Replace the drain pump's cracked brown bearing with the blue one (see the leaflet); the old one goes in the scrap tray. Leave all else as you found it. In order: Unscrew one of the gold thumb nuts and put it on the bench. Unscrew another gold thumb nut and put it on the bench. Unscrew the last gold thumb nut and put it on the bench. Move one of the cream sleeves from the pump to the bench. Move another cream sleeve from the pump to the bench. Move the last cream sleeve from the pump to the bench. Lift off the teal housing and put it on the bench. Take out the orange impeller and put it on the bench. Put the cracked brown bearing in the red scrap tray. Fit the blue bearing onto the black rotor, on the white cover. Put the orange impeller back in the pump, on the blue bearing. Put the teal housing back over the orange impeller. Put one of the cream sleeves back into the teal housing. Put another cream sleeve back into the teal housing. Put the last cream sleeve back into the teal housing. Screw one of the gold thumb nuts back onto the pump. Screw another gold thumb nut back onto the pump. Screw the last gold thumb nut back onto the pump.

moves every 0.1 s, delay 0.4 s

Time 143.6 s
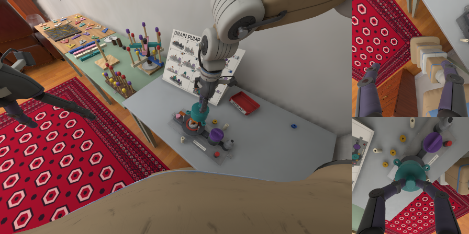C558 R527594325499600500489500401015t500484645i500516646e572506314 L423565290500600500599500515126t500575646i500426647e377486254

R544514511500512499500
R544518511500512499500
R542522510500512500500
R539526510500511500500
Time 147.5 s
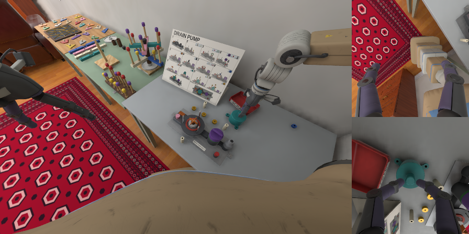C558 R577620334500600500446500416032t500475646i500524646e605525305 L423565290500600500599500515126t500575646i500426647e376487254

R447490493500488500500
R448492493499487500500
R447494493499487501500
R447497493500487501500
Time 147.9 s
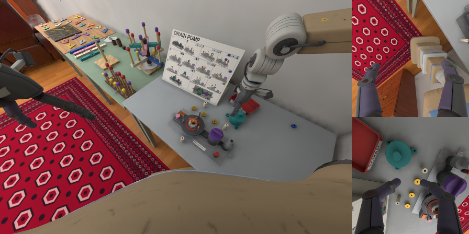C558 R558611331500600500461500408040t500472646i500528646e592519312 L423565290500600500599500515126t500575646i500426647e376487254

R448501493500488500500
R454507494500489500500
R463513497500491500500e492504502
R479517500
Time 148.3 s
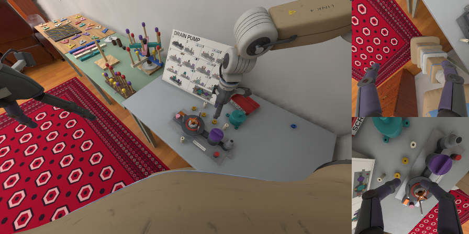C558 R536608326500600500478500402040t500472646i500528646e574517318 L423565290500600500599500515126t500575646i500426647e377487254

R492518502
R499516503
R500512502
R499507503
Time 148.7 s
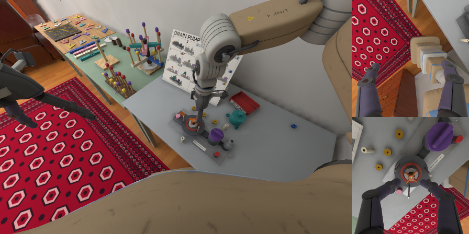C558 R519611323500600500493500400040t500472646i500528646e559519320 L423565290500600500599500515126t500575646i500426647e377486254

hold
hold
hold
hold
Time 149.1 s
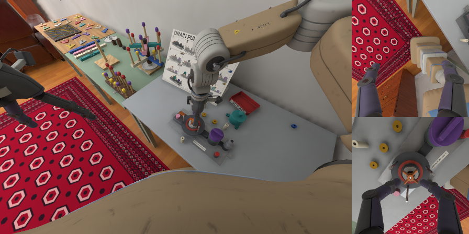C558 R518616323500600500493500400040t500472646i500528646e558522321 L423565290500600500599500515126t500575646i500426647e377486254

hold
R499502503
R499503503
hold
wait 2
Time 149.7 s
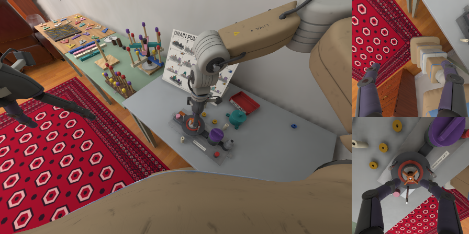C558 R519617323500600500493500400040t500472646i500528646e559522321 L423565290500600500599500515126t500575646i500426647e377486254

R498506503t500504500i500495500
R498512503499499500500
R499514503
R499512503t500504500i500496500
R498508502i500496500
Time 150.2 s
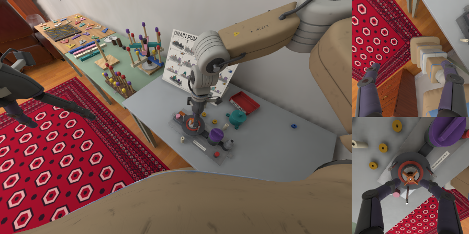C558 R519617323500600500493500400040t500472646i500528646e559523321 L423565290500600500599500515126t500575646i500426647e377486254

Rt500504500i500496500
Rt500504500i500496500
Ri500496500
Rt500504500i500496500
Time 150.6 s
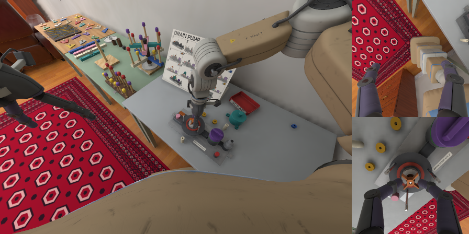C558 R519622323500600499494499400029t500477645i500522646e558526321 L423565290500600500599500515126t500575646i500426647e377486254

Ri500496500
Rt500504500i500496500
Rt500504500i500496500
Rt500501500i500496500
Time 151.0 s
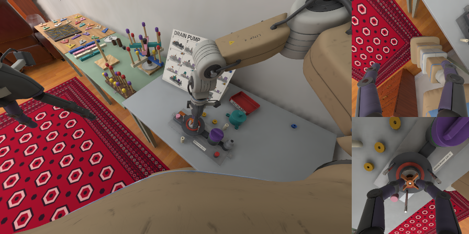C558 R519622323500600499494499400020t500481645i500518646e558526321 L423565290500600500599500515126t500575646i500426647e377486254

R499501503t500505498i500492497
R499498503t500516492i500475487
R498496503t500527485i500462475
R498494503t500529483i500460471
R498491503t500529483i500459471
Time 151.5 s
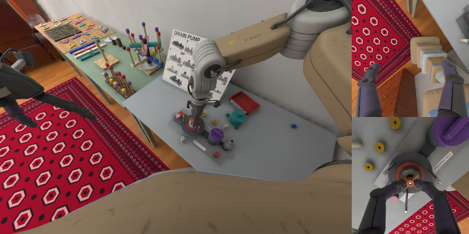C558 R519622323500600499494499400013t500485646i500514647e558526321 L423565290500600500599500515126t500575646i500426647e377486254

R499488503
R499489503t500528484i500459472
R498483503
R500478504500501499500
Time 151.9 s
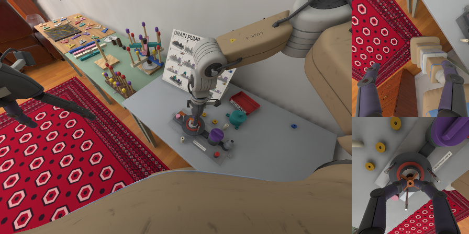C558 R519619323500600500494500400008t500487645i500512646e559524321 L423565290500600500599500515126t500575646i500426647e377486254

R512479512500510499500
R525484521500520500500
R534495528500527500500
R539507531499531499500
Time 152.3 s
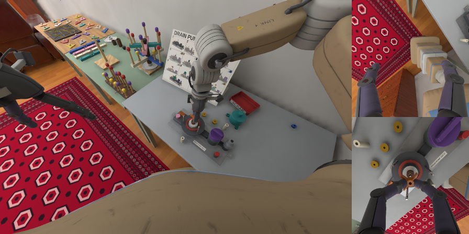C558 R519611323500600500493500400008t500487645i500512646e560519320 L423565290500600500599500515126t500575646i500426647e377486254

R539516531499531499500e552511492
R538523529500530499500e549514491
R534530527501527499500
R531537524501524500500
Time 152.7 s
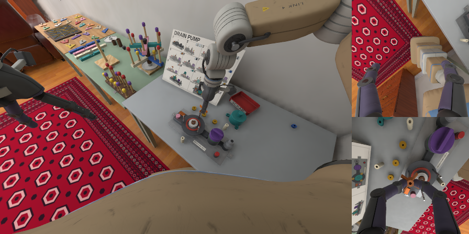C558 R533608333500600499457499410008t500487645i500512646e572519319 L423565290500600500599500515126t500575646i500426647e377486254

R523540519501518500500
R517543514500513499500
R508535509500507499500
R502525505501503500500
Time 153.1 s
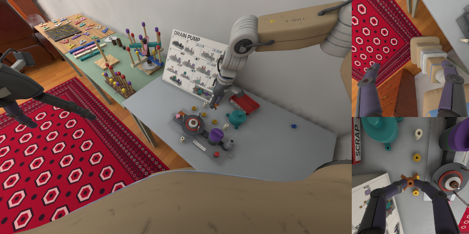C558 R548620344499600499425499434008t500487645i500512646e581527319 L423565290500600500599500515126t500575646i500426647e377487254

R500514503
hold
hold
hold
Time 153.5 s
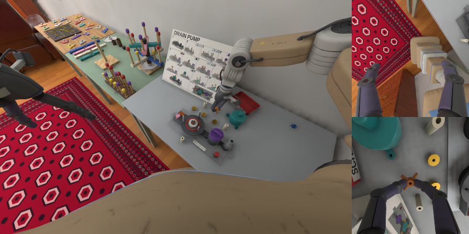C558 R553635347500600499417499445008t500487645i500512646e581536319 L423565290500600500599500515126t500575646i500426647e376487254

R498507502
R498512502500500499500
R499509502
R499504502
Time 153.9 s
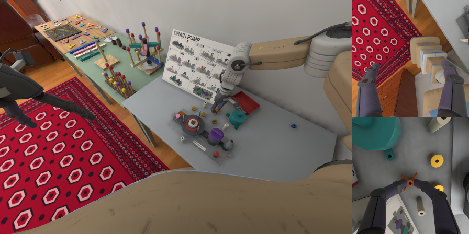C558 R553636347500600500417500445008t500487645i500512646e581537319 L423565290500600500599500515126t500575646i500426647e376487254

hold
hold
R498502502500499500500t500515494i500477489
R498502502500498500500t500501500i500499500
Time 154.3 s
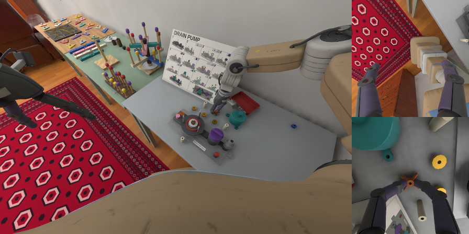C558 R553639347500600500416500445008t500487645i500512646e580539319 L423565290500600500599500515126t500575646i500426647e377487254

R499501502500498500500t500498500i500502500
R499500502t500496500i500504500
R499493502t500492500i500508500
R498486502t500491500i500509500
R498484502499501500500t500495500i500506500
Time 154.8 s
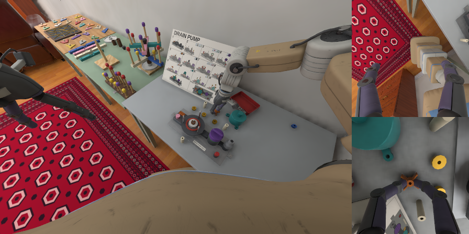C558 R553638347500600500418500443011t500486645i500513646e581539319 L423565290500600500599500515126t500575646i500426647e377487254

R499485502499502500500
R498492503e521491493
hold
R499501502
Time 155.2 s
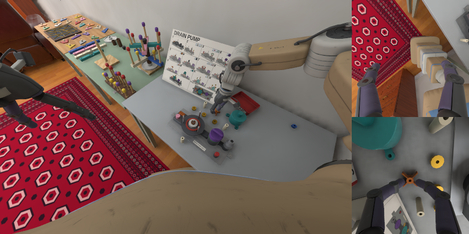C558 R553634347500600500418500443028t500477645i500521646e582536319 L423565290500600500599500515126t500575646i500426647e376487254

R499501502
Rt500500501
Rt500493503i500508502
Rt500476506i500524505
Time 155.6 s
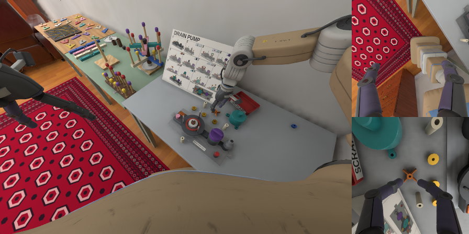C558 R553631347500600500417500445029t500476645i500523646e582533319 L423565290500600500599500515126t500575646i500426647e377487254

Rt500464503i500540503
Rt500460498i500542498
Rt500471495i500530495
hold
Ri500506498
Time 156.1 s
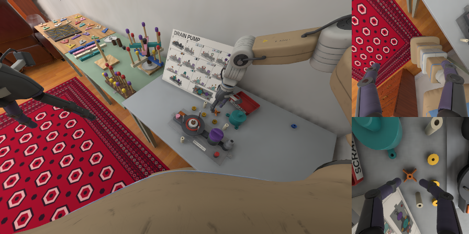C558 R553631347500600500417500445059t500461651i500537650e582533319 L423565290500600500599500515126t500575646i500426647e376487254

hold
R499500502t500505500i500494500
R498492502t500512500i500488500
R497481502t500512500i500488500
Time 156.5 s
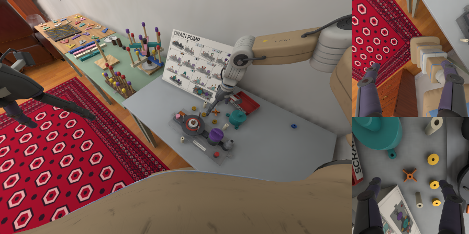C558 R553631347500600500417500445126t500426647i500573647e581533319 L423565290500600500599500515126t500575646i500426647e376487254

R496473500500501499500t500510499i500489499
R494470499t500506499i500489499
R490468497500502500500t500505500i500489500
R488469495499502500500t500505500i500488500
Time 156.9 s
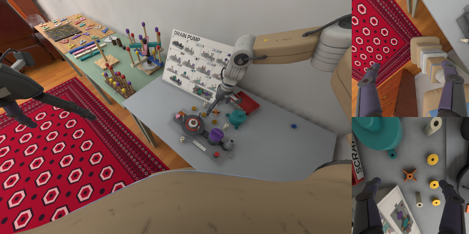C558 R553628347500600500417500445114t500434647i500565647e582531319 L423565290500600500599500515126t500575646i500426647e376487254

R484472493499503500500t500507500i500487495e517478489
R481475491499504499500t500508500i500488492e514476489
R477480488499505499500t500508500i500486485e511478490
R474484486500505500500t500508498i500488488e510483491
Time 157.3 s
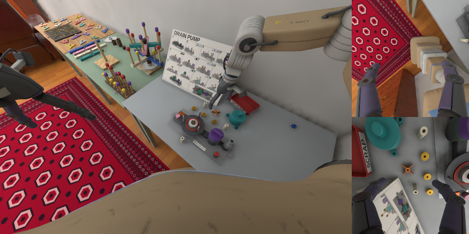C558 R550614345500600501415500447092t500443646i500552646e582523317 L423565290500600500599500515126t500575646i500426647e376487254

R472490484500505500500t500508495i500489493e511489493
R471494483499506500500t500508491i500497497
R471499484499506500500t500510488i500496499
R471504484499506500500t500511489
